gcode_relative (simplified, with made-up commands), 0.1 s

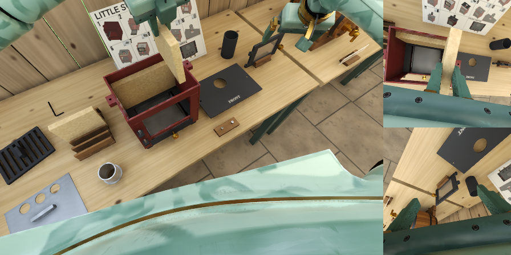R 491 -402 291, 39 -14 -91, 34 94 0, 110. L 496 -45 390, 39 0 -92, 24 -97 10, 19. Base. Head -14 64. Camera 107 -16 655, 43 -11 -90, -25 -97 0

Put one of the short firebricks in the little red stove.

T2 G91 G1 X0.5 Y-1.9 Z-1.8 A-0.2 B0.4 C0.6 S0.0
